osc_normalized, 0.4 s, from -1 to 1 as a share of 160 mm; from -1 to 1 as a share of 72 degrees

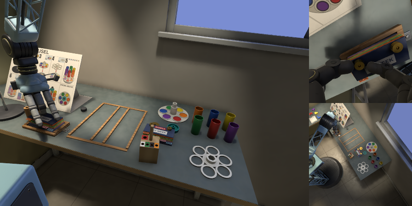R 645 231 854, -6 -6 -100, -70 -71 8, 24, tips 0 -25 158, 30 123 158, 0 22 160, -30 123 159. Camera 55 -239 1268, 88 -4 -48, 1 -100 9

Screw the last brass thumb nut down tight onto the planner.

[-0.004, 0.004, -0.009, -0.002, 0.000, 0.002, 0.80, 0.000, 0.029, 0.000, 0.000, 0.000, 0.000, 0.000, -0.025, 0.001, 0.000, 0.000, 0.000]
